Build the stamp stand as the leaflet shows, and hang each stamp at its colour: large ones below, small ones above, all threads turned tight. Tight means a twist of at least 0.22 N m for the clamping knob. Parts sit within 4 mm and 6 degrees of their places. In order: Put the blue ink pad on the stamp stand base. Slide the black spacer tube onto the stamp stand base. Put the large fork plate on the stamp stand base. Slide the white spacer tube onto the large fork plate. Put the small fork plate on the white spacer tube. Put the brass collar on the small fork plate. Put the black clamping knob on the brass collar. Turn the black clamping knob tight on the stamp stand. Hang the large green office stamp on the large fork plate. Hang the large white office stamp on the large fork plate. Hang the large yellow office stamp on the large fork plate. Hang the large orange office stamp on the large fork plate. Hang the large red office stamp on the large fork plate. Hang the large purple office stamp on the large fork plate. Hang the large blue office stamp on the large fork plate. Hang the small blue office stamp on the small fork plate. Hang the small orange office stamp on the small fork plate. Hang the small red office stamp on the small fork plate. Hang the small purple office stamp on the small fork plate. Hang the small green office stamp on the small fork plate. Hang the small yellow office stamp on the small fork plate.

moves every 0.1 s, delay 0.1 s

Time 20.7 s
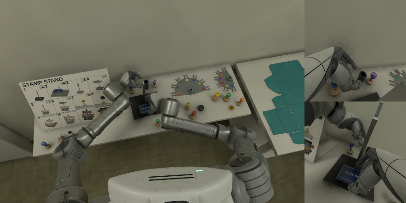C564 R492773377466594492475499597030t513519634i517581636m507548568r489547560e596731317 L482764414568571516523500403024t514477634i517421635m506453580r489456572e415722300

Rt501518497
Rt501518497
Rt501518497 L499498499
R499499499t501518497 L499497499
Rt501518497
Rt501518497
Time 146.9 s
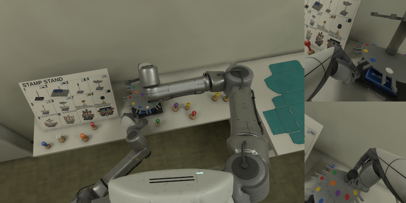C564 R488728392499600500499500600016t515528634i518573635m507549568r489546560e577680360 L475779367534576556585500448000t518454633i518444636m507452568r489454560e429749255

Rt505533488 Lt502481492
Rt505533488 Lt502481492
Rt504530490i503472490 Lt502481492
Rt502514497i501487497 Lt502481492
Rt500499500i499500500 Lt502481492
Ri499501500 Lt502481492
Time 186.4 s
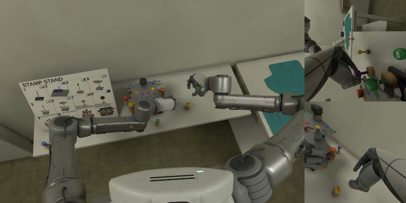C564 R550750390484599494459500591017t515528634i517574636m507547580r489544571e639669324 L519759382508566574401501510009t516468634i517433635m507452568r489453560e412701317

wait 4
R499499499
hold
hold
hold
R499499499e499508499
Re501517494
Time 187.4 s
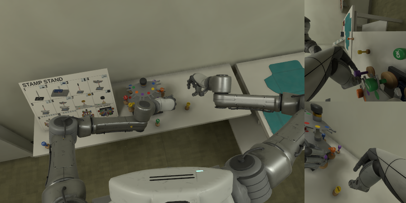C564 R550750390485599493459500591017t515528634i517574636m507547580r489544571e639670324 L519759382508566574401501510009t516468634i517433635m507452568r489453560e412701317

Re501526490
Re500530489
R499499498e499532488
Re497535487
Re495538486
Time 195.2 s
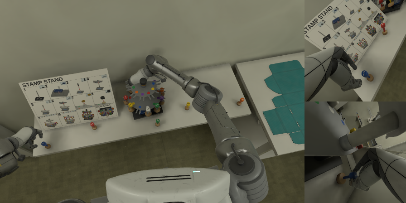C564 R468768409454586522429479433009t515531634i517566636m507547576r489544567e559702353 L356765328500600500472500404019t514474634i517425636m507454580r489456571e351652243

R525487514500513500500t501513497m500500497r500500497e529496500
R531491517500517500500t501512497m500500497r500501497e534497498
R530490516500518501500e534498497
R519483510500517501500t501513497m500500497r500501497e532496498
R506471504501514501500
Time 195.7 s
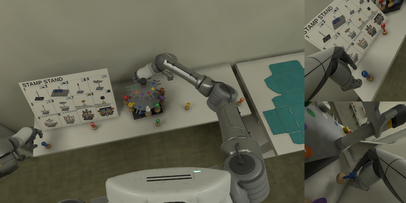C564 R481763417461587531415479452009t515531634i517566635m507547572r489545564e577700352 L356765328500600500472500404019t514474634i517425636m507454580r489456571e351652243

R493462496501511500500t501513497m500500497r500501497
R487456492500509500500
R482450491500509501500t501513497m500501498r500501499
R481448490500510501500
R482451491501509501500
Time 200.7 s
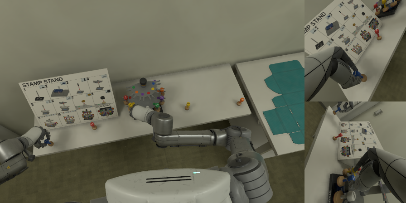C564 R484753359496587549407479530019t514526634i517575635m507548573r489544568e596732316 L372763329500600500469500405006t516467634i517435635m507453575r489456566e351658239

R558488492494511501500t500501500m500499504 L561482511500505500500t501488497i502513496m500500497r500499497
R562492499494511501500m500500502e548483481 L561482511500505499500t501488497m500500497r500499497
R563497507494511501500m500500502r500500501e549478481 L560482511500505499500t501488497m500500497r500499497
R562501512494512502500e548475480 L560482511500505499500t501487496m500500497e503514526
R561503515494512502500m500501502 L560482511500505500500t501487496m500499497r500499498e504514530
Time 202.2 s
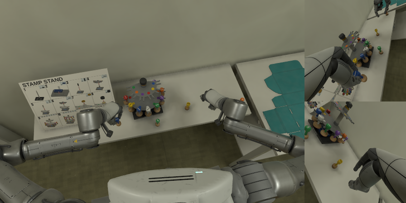C564 R575754374505598519443488581018t515526634i517575635m506547580r489543571e652688286 L463737347500600500446500416007t516467634i517435635m507452568r489453560e370681292

R560503516495511502500 L559482511501505500500t501487496e542501551
R560503515495511502500 L558483511501505500500t501487496
R560502516495511502500 L557484514500505499500t501487496
R559502515495511502500 L553487522500505499500t501488497
R558503516495511502500 L549491532501505499500t501488497
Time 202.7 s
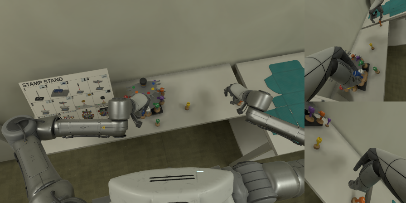C564 R609756383503600507461495592018t515526634i517575635m506547580r489543571e656671285 L496729356500600499438499421007t516467634i517435635m507452568r489453560e393681315

R554508514496511502500 L542496541501505500500t501487497e545490531
R547513512496510502500 L537500547501505499500t501487496e542489526
R530517507497507501500 L530502552501505499500t501487496e540490522
R513517503499504500500 L523504554501505499500t501487496
R502512499500502500500 L510508554501505499500t501488496
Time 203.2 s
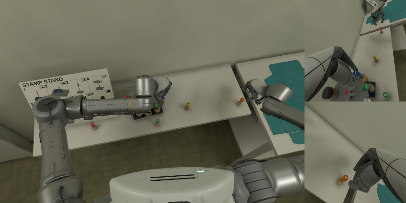C564 R628763389500600500474499597018t515526634i517575635m506547580r489543571e655669290 L514729377499600499432499427007t516467634i517435635m507452568r489453560e415675329

L498510551501504499500t501488496
R498499498 L491509540502503499500t501487496
L491507526t501487497
L493504513t501487497
L496501504501500499500t501487497
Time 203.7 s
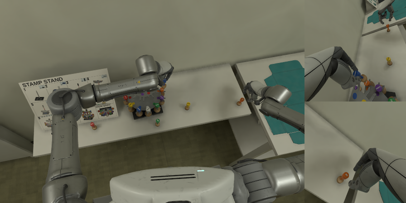C564 R629765389500600501475499597018t515526634i517575635m506547580r489543571e655671289 L514733398500600499428499431007t516467634i517435635m507452568r489453560e422674331

Lt501487496
Lt501487496
Lt501487496
Lt501488496
L498499499t501488496
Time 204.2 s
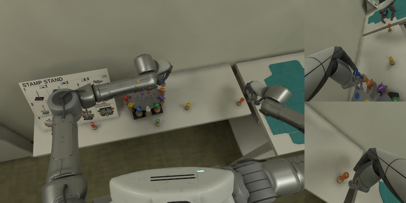C564 R629765389500600501475499597018t515526634i517575635m506547580r489543571e655671289 L513734398500600500428500431007t516467634i517435635m507452568r489453560e421675331

R498499499 L497499498t501487497
L497499498t501487497i502512496
R498498498 Lt501487497
Lt501487496
Lt501487496
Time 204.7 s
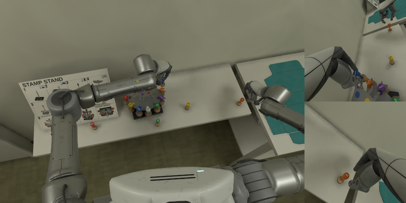C564 R628765389500600501475499597018t515526634i517575635m506547580r489543571e655671289 L512734398500600500428500431007t516467634i517435636m507452568r489453560e421675331

R499500499 L498499498t501487496
R495506497500501499500 L493498497t501488496
R491512495499501499500t500502500i499499500 L488498495t501488496
R490514494t501505500i500496500 L484499495t501488497
R491512496 L483500495t500490498i501509498
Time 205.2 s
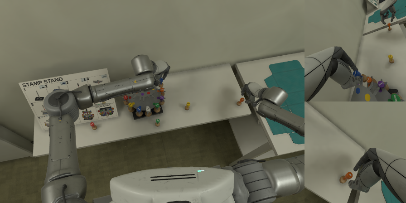C564 R625770388501600500476500597015t515529634i516574635m506547580r489543571e654676289 L508734397500600500428500431007t516467634i517435636m507452568r489453560e417675330

R494507497t501504500i500495500 L486503497t500497499i500503499
R497502498t501504500i500495500 L492505498t500500499i500499500
Ri500495500 Lt500501500
Rt500503500i500495500 Lt500501500i500499500
Rt500503500i500495500 Li500499500
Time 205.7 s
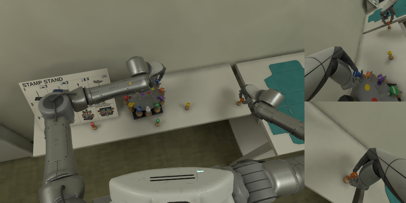C564 R625771387500600500476500597008t516534634i517568636m506547580r489543571e654679288 L505735397501600500428500431010t515469634i517434636m507452568r489453560e414676328

R499497499t500502499i500497499 L499500497t500502500i500496500
R496490499t501506498i501494498m500500498r500500498 L504495493t499506500i499491500m500501503r500501503
R491481497500499500500t501510497i502490497m500500496r500500497 L510488488t500502500i499494500m500501505r500502505e505492504
R475478493500497500500t501511497r500500497 L512479485t499503500i499494500r500502506
R457481490500495500500t501511497i501489497m500500497r500500497 L507474483t500502500r500502506
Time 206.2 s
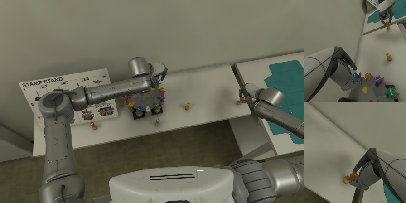C564 R620766387500600500475500597006t516534634i517566635m506547577r489544569e655675288 L508731393500600500428500431017t515472634i516426636m507453572r489455565e414673329

R445484487500493500500t501511497m500500497r500500497 L487476481500501500500t500502500m500502504r500501505
R440484487500493500500t501512497i501489496m500500497r500500497 L466482478500502500500t500501500m500502505r500501504
R439484487500493500500t501512497m500500497r500500497 L452492474500503500500
R439484487500493500500t501512497m500500497r500501497 L447500470499503500500r500500502
R440484487500493501500t501512497m500500497r500501497 L446505469499503500500i500501500m500499502r500500501e452494470
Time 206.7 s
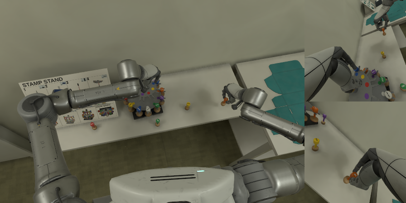C564 R591758381501600500463500593006t516535634i517566635m507548573r489544564e652682290 L493724382500600501426501433019t515474634i516424636m507455577r489456570e396670321

R440485487499492501500t501512497m500500497r500501497 L446506470499503500500e454494467
R441485487499492501500t501512497m500500497r500501498 L445509471499503501500e457494465
R440485487500493500500t501512497m500500497r500501498 L445512472499503501500m499499502e459495462
R440484487500493500500t501512497m500501498r500501499 L445517475499503500500
R439484487500493500500t501512497r500501499 L446521478499503500500
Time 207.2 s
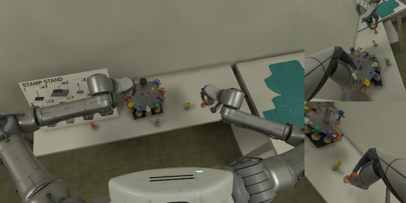C564 R561751374501600500452500588006t516535634i517566635m507548568r489546561e645693300 L466729368500600501422501437019t515474634i516425636m507454580r489456571e374667302

R440484487499493501500t501512496m500501499 L448527481499503500500
R440485487499493501500t501512496e468522535 L449532483499503500500
R440485487500492500500t501512496 L451535486499503500500
R440484487500492500500t501511497 L452536488
R440484487500493500500t500511497 L453537488500502500500
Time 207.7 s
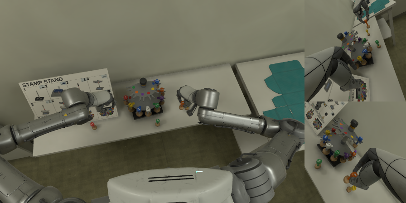C564 R530743368501600500441501581006t516535634i517566635m507549567r489546560e628705317 L440746360500600500419500441019t515474634i516425636m506454580r489456571e363668285

R441484487500493501500t500511497 L453537488500502501500
R441485486500493501500t500511497 L455534489500502501500
R441485486499492501500t500512497 L460531490500502500500
R441484487499492500500t500512497 L470524491500502500500e498499496
R441485489500493500500t500512497 L480515494
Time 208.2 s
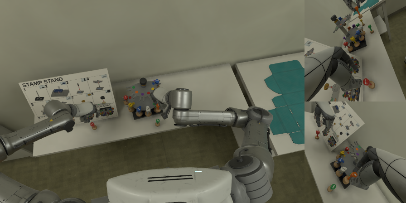C564 R500736361501600499431501572006t516535634i517566635m507549567r489546560e601713334 L419763355500600500417501444019t515474634i516425636m506454580r489456571e359668277

R441487494500492500500t500512496 L490506497
R443490503500492501500t500512496e447493525
R451496518500491501500t500512496
R463502530500492501500t500511497
R478505531500494501500t500511497
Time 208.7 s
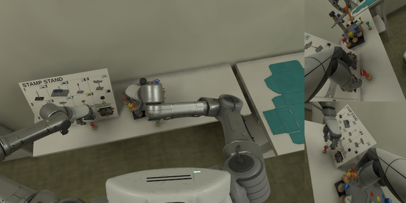C564 R471733368502600499421502561006t516535634i517566635m507549567r489546560e577709346 L416765355500600500417500444019t515474634i516425636m506454580r489456571e359668276

R490505524501496502500t500511497
R499503513t500512497
Rt500512497
R503499501t500512497
Rt500512496
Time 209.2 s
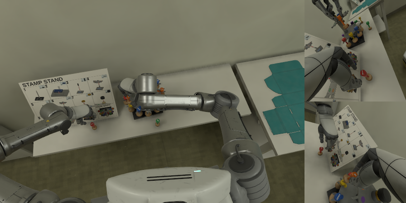C564 R470734373500600500419500559006t516535634i517566635m507549567r489546560e575708347 L416765355500600500417500444019t515474634i516425636m506454580r489456571e359668276

Rt500512496
Rt500512496
R502500500t500511497 L502499500
R503500500t500511497 L504499500
Rt500512497
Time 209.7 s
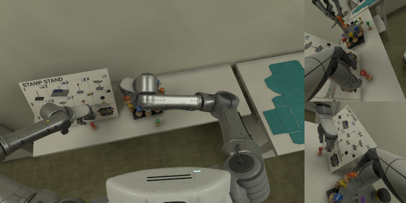C564 R470735373500600500419500559006t516535634i517566635m507549567r489546560e575708347 L416765355500600500417500444019t515474634i516425636m506454580r489456571e359668277

R502499499t500512497
Rt500512497
Rt500512496
R503499500t500512496 L502501498
R507497501t500512496 L504507496
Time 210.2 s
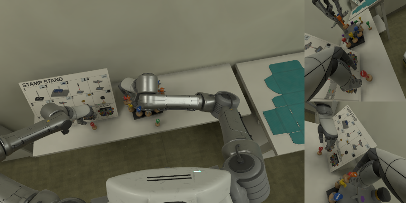C564 R471735374500600500419500559006t516535634i517566635m507549567r489546560e576708347 L417765355500600500417500444019t515474634i516425636m506454580r489456571e359668277

R511495503t500512497 L506513494t500498500i500503500
R513496508t500512497 L506514493t501496500i500506500
R513499511t499508498i501492498 L506512493
R510504508t500502499i500498499 L504506495t500496500i500506499
R507506504t500500499i500501500 Lt500497501i500506500
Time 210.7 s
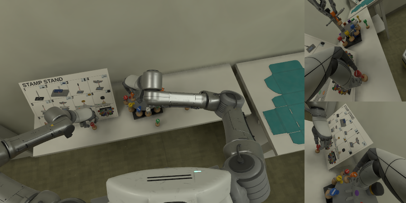C564 R475735377500600500419500559007t516534634i517567635m507549567r489546560e580707347 L419771352500600500417500444011t515470634i516431635m506454580r489456571e360673276

Rt500499500 Lt500497500i500505500
Rt500499500i500501500 Lt501496500i501505500
Rt500499500 Lt501494500i500502500
R500498498t500497500i500503500 L502497499t501496499i501505499
R496493492t499495500i500506500m500499505r500498504 L503488499t500492498i501509497m500500498r500500498
